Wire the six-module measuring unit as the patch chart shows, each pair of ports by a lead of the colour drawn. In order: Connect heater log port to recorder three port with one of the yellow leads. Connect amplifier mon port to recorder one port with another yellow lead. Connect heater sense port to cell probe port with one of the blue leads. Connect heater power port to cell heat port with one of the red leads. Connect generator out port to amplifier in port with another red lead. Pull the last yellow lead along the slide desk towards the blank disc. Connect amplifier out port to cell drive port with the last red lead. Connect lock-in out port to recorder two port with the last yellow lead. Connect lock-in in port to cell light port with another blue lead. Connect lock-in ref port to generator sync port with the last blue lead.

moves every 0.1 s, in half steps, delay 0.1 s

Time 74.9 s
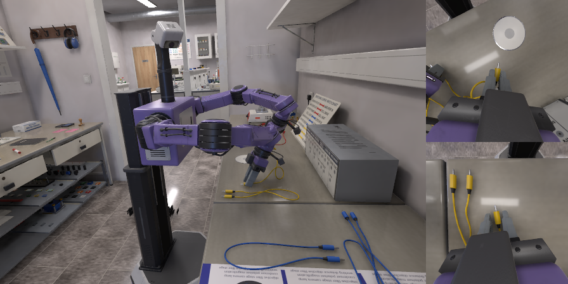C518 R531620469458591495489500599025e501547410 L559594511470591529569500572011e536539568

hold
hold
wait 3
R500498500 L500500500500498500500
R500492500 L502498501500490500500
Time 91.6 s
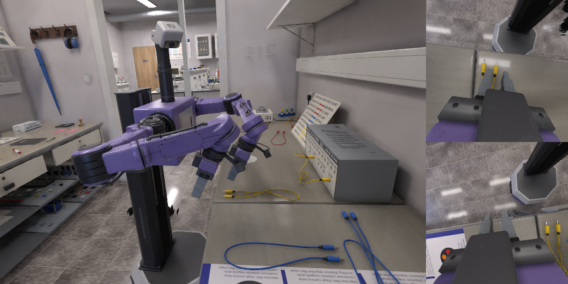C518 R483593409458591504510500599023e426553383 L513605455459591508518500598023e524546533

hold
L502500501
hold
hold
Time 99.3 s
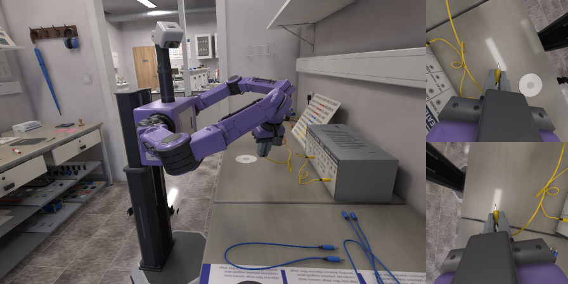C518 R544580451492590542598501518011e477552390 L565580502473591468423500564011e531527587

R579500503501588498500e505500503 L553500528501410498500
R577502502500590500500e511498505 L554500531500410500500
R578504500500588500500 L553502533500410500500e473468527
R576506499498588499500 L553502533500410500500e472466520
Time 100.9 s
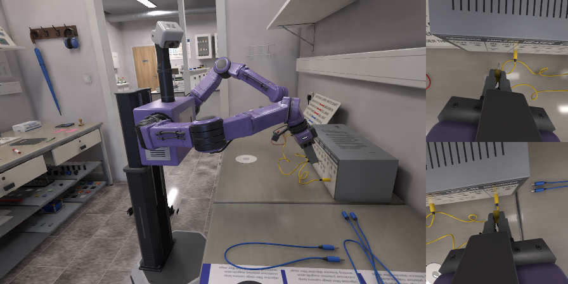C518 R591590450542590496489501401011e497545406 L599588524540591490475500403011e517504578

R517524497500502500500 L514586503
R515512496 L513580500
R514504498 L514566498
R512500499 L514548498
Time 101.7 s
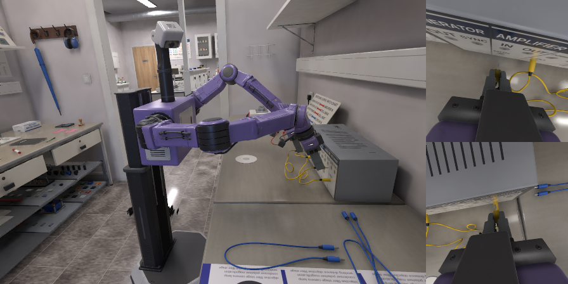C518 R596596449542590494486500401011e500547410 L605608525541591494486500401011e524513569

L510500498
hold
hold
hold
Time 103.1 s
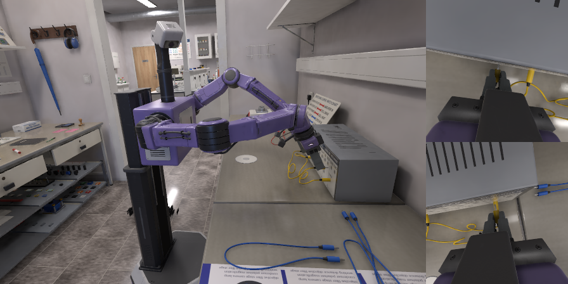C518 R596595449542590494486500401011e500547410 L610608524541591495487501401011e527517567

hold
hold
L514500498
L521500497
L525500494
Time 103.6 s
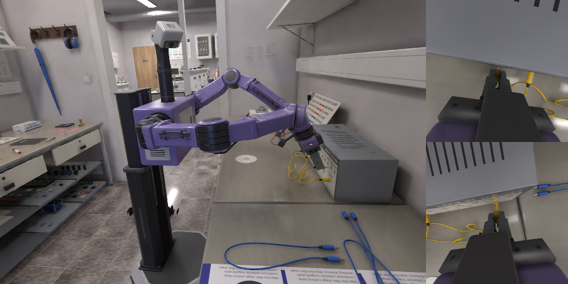C518 R596595449543590494486500401011e500547410 L611608524541591495487501401011e527518567

L525500494
L529500494
L529500494
L527500495
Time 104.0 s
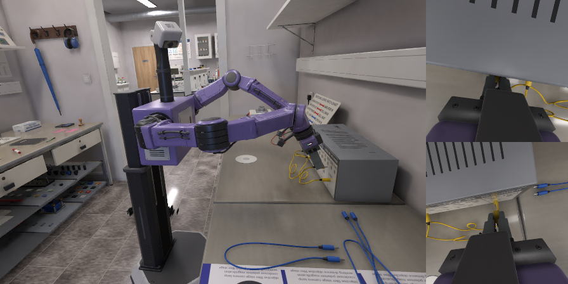C518 R595595449543590494486500401011e500547410 L612608524540592495487501401011e528520567

R505504498
hold
hold
L515500496
L510500498e497494510
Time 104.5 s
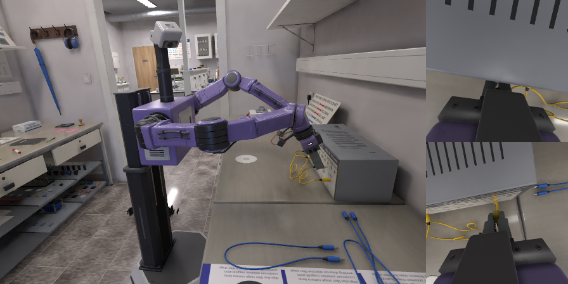C518 R595595449543590494486500401011e500547410 L613608524539592496486501401011e529521567

L503500499e495490511
L498500499e496490509
L498498499e496492505
Le497496501
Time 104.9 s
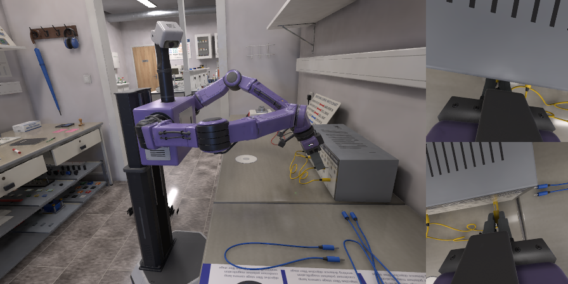C518 R596596449542590494486500401011e500547410 L613608524541591495487501401011e528519568

hold
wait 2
R501500503
R503500504499500502500
R505500503
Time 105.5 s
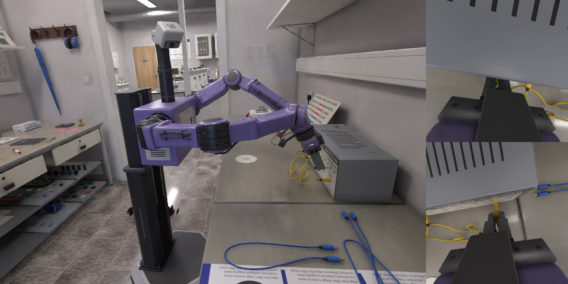C518 R596596449542590494486500401011e500547410 L613608524541591495487501401011e528519568

hold
R507498499
R507498499
R512498499
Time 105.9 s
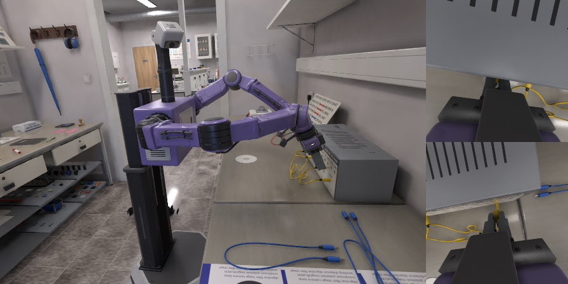C518 R597596450542591494486500401011e501547411 L613608524541591495487501401011e528519568

R512498499
R512500499
R510500498
hold
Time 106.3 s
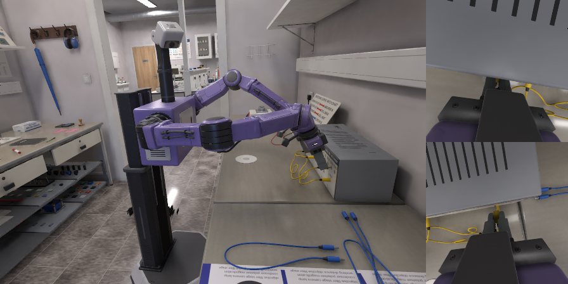C518 R599596449541591494486500401011e503547413 L613608524541591495487501401011e528520568

hold
hold
hold
R508500497
R515500496
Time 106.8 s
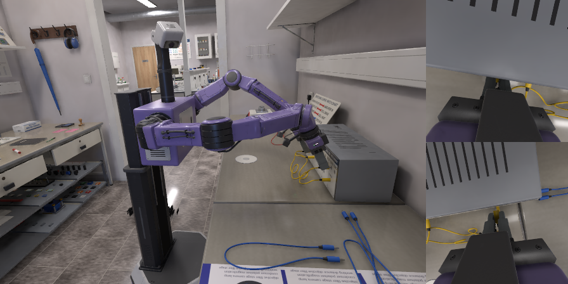C518 R600596449541591494486500401011e503547413 L613608524541591495487501401011e528520568

R520500496
R520500496e511510514
R521500497
R520500496
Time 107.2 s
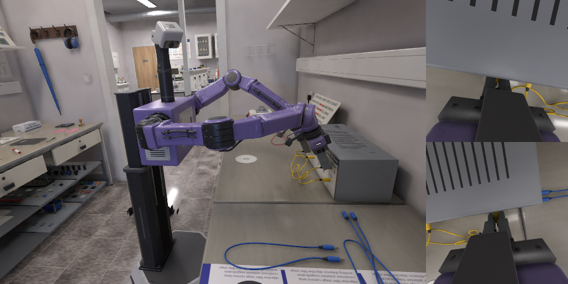C518 R602596449540591494486500401011e504548416 L613608524541591495487501401011e528520568

hold
R518500495
hold
R517500497 L498498499
R512500499
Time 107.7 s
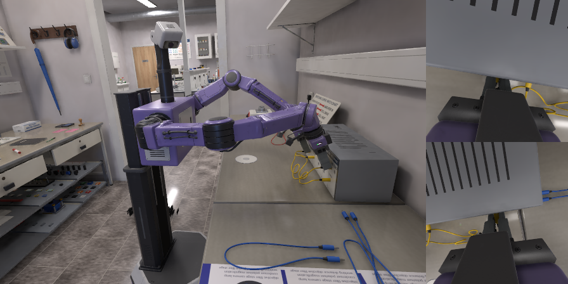C518 R602596449539592494486500401011e505548417 L613608524542591495487501401011e528520568

R504500500
R498500499 L496498498
R494500499
hold
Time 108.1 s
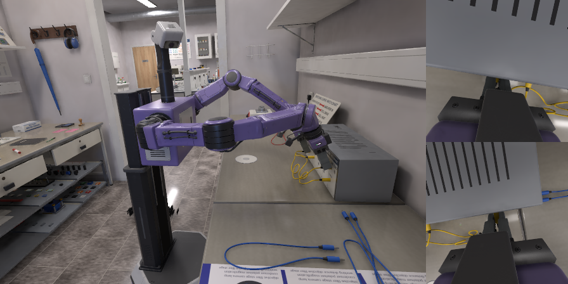C518 R602596449541591494486500401011e504548415 L613608524541591495487500401011e528519568

R495500502
hold
R495500502 L498498499
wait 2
R496500500
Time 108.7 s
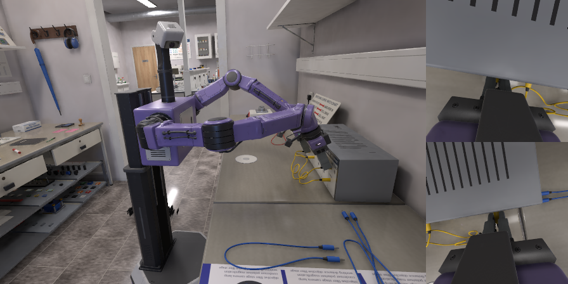C518 R602596449542590494486500401011e503548414 L613608524541591495487501401011e528519568

R497500501501500503512 L500498500498502499512
hold
hold
L502500501500500500500
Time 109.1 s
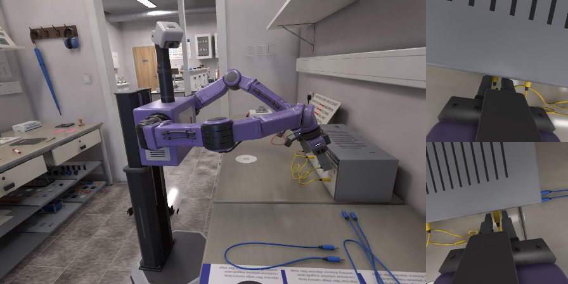C518 R601596449541591494486500401023e504548414 L613608524542591494486500401023e528519568

R499498502
R497492501 L497494501
R491484500 L493486501
R480468504 L485468504
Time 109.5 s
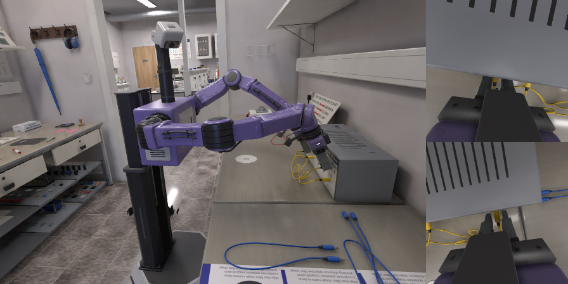C518 R601595449541591494486500401023e504547415 L613608524542591494486500401023e528519568

R465454507498500499503e480484477 L476450504
R441440516 L464428505
R414436520 L454410507
R388438530500502500500 L438404508
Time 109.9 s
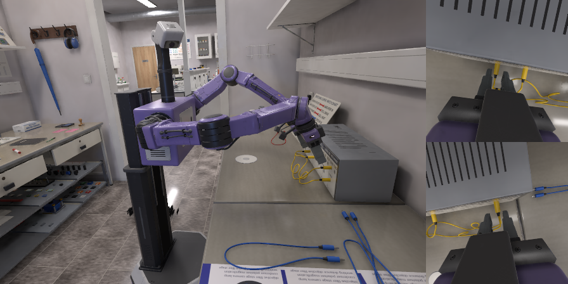C518 R593586451542591494486500401026e499543409 L608597525542591494486500401023e522511571

R367444535e440460446 L420406510
R355450542502504501500e438464450 L399418511
R349454544e439466457 L380428513499502502500
R347456545e439458466 L364440514
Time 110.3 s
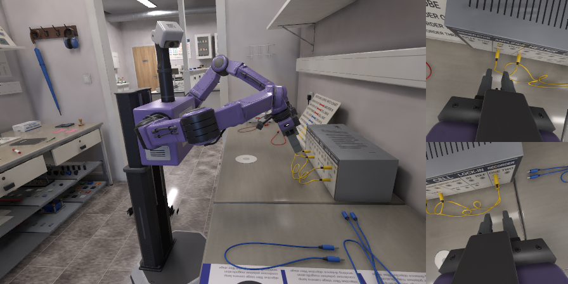C518 R570577457543590494484500401026e489536401 L593582526542590494486500401023e510497576

R347458543499502502500e443458472 L354448516501504503500e391438549
R357460541e450460480 L350452516e387446549
R375466537499504502500e457464488 L351454514502504501500e399464569
R405474527e470470494 L362458513e436494600
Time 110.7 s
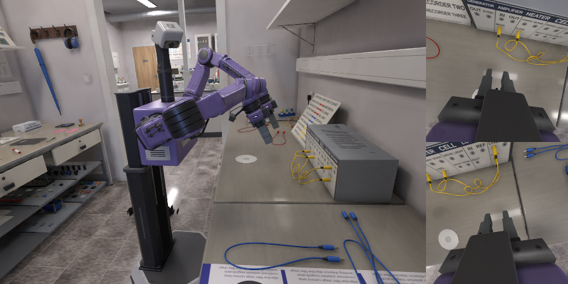C518 R549571463543590493484500401026e482531397 L571575528542591493484500401023e496490582

R435482519 L381464511e475522619
R463490511 L412472511e500534605
L441480507e506530574
L467488504e505518540
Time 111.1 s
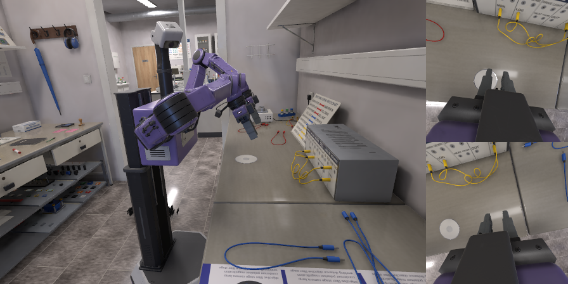C518 R538568467542590492482500402026e477527396 L551568530542590493483500401023e487492602

Le505508518
hold
L500500500500502500500
hold
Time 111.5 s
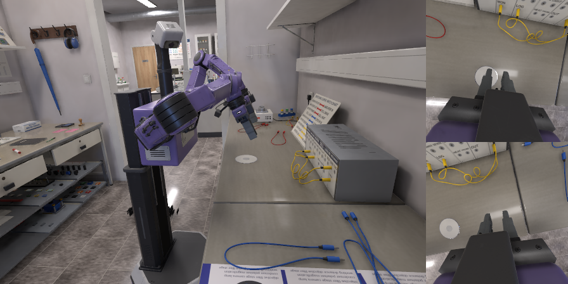C518 R537568466542590492482500402026e477527396 L549568530542591493483500401023e488493604

hold
hold
B497500504
B487500514
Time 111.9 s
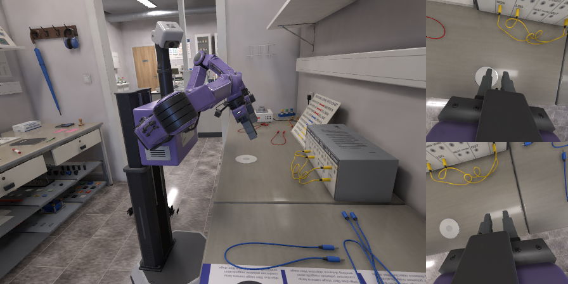C518 R538568466542591492482500402026e477527396 L549568530542591493482500402023e488493605

B472499529
R494496504 B457498544
R490494506 L488494505 B446497556
L491496505 B438497562
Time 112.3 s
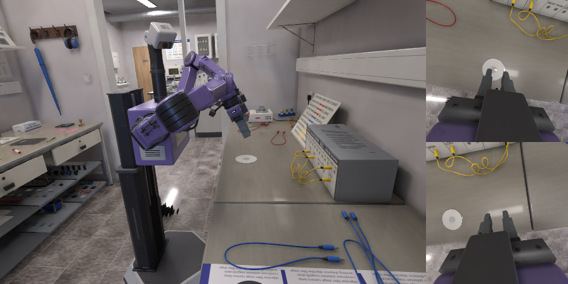C518 R530568477542591496491500400026e476527401 L536568542542591497491500400023e472493609

L496498503500498500500 B436496564
R501500498 L500500500 B438497563
B444497557
B454498546
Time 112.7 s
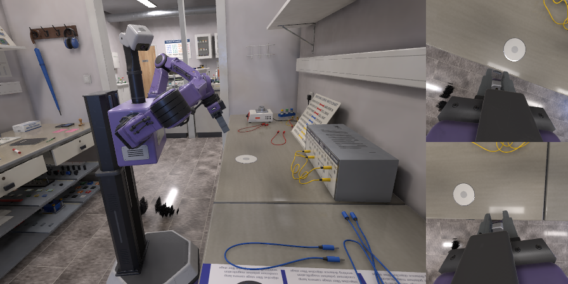C518 R507568499542590504511500401026e470527414 L500567564542591505512500401023e421493617

L504502497 B467499534
B482499518
R508504497 B491500503
R506504496 L508504497 B490500489
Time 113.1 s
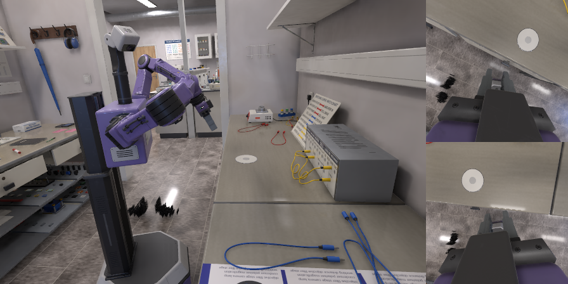C518 R499567505542590507517500402026e467527418 L488567569542590508518500402023e405493617

B480500477
L495496496500502500500 B468501466
R488494497 B457501455
B447502446
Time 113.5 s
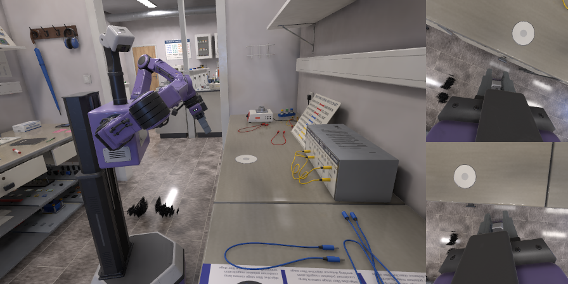C518 R490568496542591504511500401026e455527413 L483568560541591505511500401023e403493615

L499500497 B440503440
R498500499 B435504433
B431504429
B428505427
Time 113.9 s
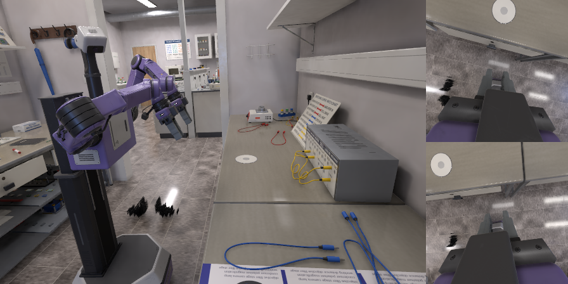C518 R455568474542591496491500400026e401527399 L461568538542591496491500400023e394493607

R497498501 B427505427
L499498502 B429505428
B433504433
B438504438
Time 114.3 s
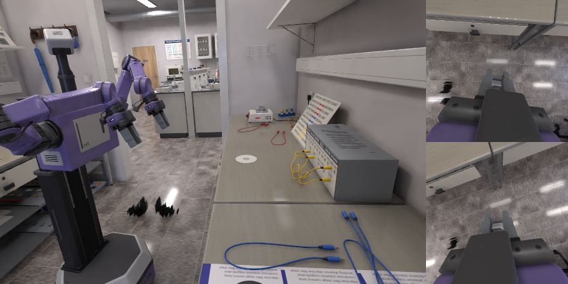C518 R415568459541590488471500404026e347527396 L435567520540591488471500404023e383493601

B444503445
B453503453
B462502463
R506502501 L504502502 B473501474
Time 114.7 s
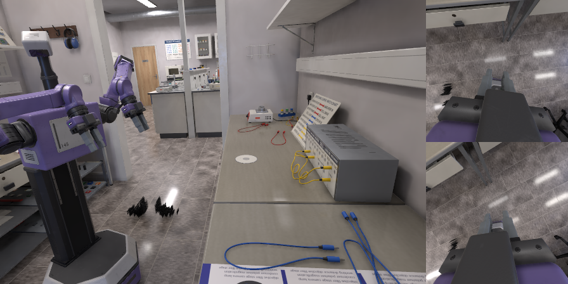C518 R389568454539590482459500409026e317527400 L416567512539591483459500409023e376493599

R506502501 B484501486
R507502504 L505502503 B496501492
R506502501 B508501489
B522500478
